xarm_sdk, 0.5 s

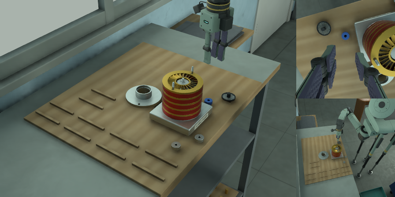R 546 -23 192, 0 0 -100, 26 97 0, 33. Base. Camera 88 918 780, 48 -65 -59, -81 -59 -1
arm.set_servo_cartesian([546.0, -23.5, 192.3, -180.0, 0.1, 165.1])
arm.set_gripper_position(231)
base.move(0.0, 0.0, 0.0)

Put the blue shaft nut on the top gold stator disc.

arm.set_servo_cartesian([543.8, -23.7, 87.5, -180.0, 0.0, 165.1])
base.move(-0.3, 0.0, 0.0)
